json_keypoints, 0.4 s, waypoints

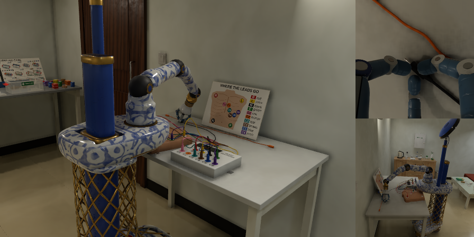R 641 291 11, 0 50 -87, 1 -87 -50, 12, tips 0 -14 132, 13 6 132, -12 7 132. Base. Camera -837 -1101 614, 69 66 -28, 70 -72 3
{"arm": {"points": [641.2, 231.6, 115.5, 640.8, 305.2, 19.4, 641.1, 277.4, 3.4], "thumb": [0.0, -14.2, 132.4], "index": [12.8, 5.5, 132.3], "middle": [-12.4, 6.5, 132.1]}, "base": [0.0, 0.0, 0.000]}

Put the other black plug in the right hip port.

{"arm": {"points": [630.0, 226.9, 111.5, 629.5, 310.0, 21.9, 630.0, 270.5, -2.8], "thumb": [0.0, -20.2, 132.4], "index": [18.4, 11.8, 132.3], "middle": [-18.7, 10.9, 132.3]}, "base": [0.0, 0.1, 0.000]}
